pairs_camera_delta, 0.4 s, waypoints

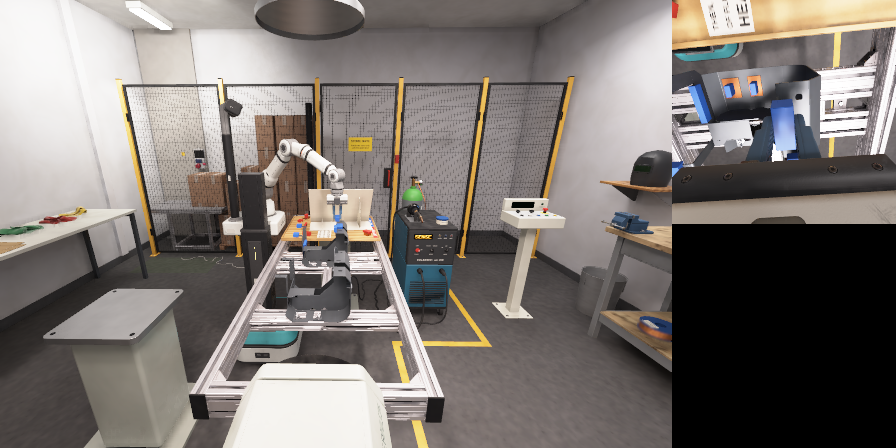R 8 -41 1541, 1 96 29, 100 -1 -2, 22. Base. Camera 638, 0 -96 -30

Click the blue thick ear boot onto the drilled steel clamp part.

position x=+0 y=+0 z=+1 rotation rx=-0.1 ry=+0.0 rz=+0.0 grip=+13 | base forward=+0 left=+0 turn_left=+0.0
